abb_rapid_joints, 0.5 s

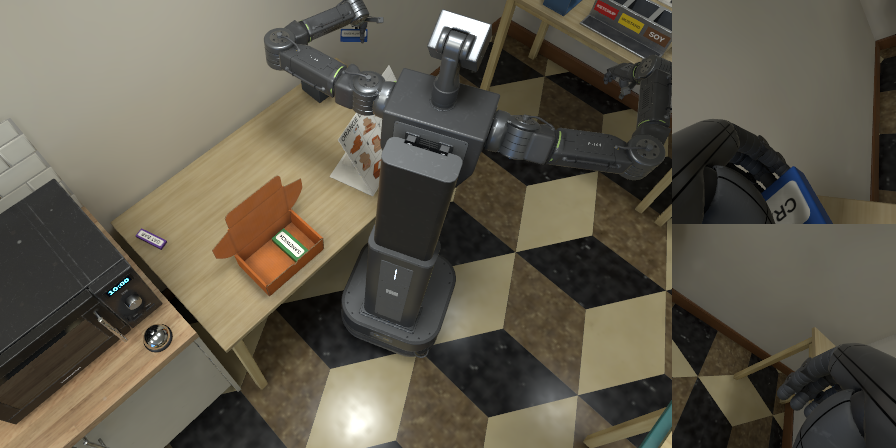R joints 62 83 -55 91 104 -62 -46, 508 -458 1156, 14 -14 -98, 71 71 0, 56, tips 13 5 105, 18 74 106, 3 74 105, -10 74 102, -23 76 91. L joints 89 82 -93 116 59 -64 61, 497 382 1113, 0 -6 -100, -95 -32 2, 46, tips 13 -9 105, 18 -68 106, 3 -68 105, -10 -68 102, -23 -74 92. Torso joints 852. Base. Camera -912 -124 2437, 44 20 -87, 38 -93 -2
T_ROB_R: MoveAbsJ [61.7,83.5,-55.0,90.9,103.5,-61.6,-45.9], vmax, fine, tool0;
T_ROB_R: g_MoveTo 56.5;
T_ROB_R: Set_thumb [12.6,5.2,104.8];
T_ROB_R: Set_index [17.6,73.9,105.6];
T_ROB_R: Set_middle [3.2,74.5,105.2];
T_ROB_R: Set_ring [-10.2,74.4,102.4];
T_ROB_R: Set_little [-23.4,76.1,91.4];
T_ROB_L: MoveAbsJ [88.8,82.2,-92.7,115.8,58.7,-63.7,61.2], vmax, fine, tool0;
T_ROB_L: g_MoveTo 46.3;
T_ROB_L: Set_thumb [13.0,-9.3,104.5];
T_ROB_L: Set_index [17.8,-68.1,105.6];
T_ROB_L: Set_middle [3.0,-68.3,104.8];
T_ROB_L: Set_ring [-10.3,-67.8,102.4];
T_ROB_L: Set_little [-23.0,-74.1,92.0];
Set_torso [851.8];
Set_base [0.0,0.0,0.0];

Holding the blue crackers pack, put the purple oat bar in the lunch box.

T_ROB_R: MoveAbsJ [61.7,83.4,-55.0,90.8,103.5,-61.6,-45.9], vmax, fine, tool0;
T_ROB_R: g_MoveTo 56.8;
T_ROB_R: Set_thumb [12.7,4.9,104.8];
T_ROB_R: Set_index [18.3,74.1,105.6];
T_ROB_R: Set_middle [3.5,74.8,105.2];
T_ROB_R: Set_ring [-10.2,74.3,102.4];
T_ROB_R: Set_little [-23.4,76.2,91.7];
T_ROB_L: MoveAbsJ [90.2,88.6,-88.7,123.1,77.8,-55.6,24.8], vmax, fine, tool0;
T_ROB_L: g_MoveTo 31.2;
T_ROB_L: Set_thumb [12.6,-20.9,103.4];
T_ROB_L: Set_index [17.6,-61.0,104.4];
T_ROB_L: Set_middle [3.1,-65.4,104.6];
T_ROB_L: Set_ring [-10.6,-65.6,102.1];
T_ROB_L: Set_little [-23.3,-75.2,91.2];
Set_base [0.1,-0.1,0.0];
